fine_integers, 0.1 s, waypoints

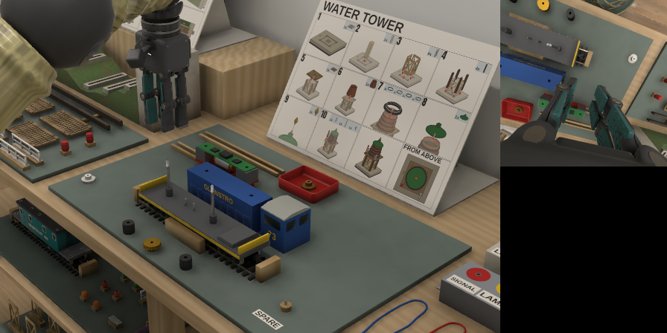R 688 285 150, 0 0 -100, -40 92 0, 33. Camera 393 -1005 734, 29 84 -46, 94 -33 -1
68798,28476,14953,6402,-30700,41,3305

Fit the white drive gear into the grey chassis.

68059,28887,15204,4653,-31003,28,3305
